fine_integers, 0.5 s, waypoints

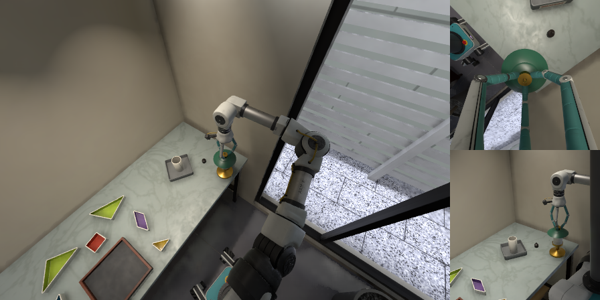R 498 -441 196, 0 0 -100, 45 -89 0, 26, tips 0 -20 199, 17 10 199, -16 10 199. Base. Camera 129 -64 976, 41 -42 -81, -72 -70 0
49820,-44146,19572,30555,7247,-46,2586,0,-2020,19876,1693,967,19918,-1563,951,19921,0,0,0

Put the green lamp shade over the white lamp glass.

49821,-44143,19495,30598,7116,-38,3031,0,-2312,19913,1914,1102,19943,-1752,1107,19935,-8,-16,-2
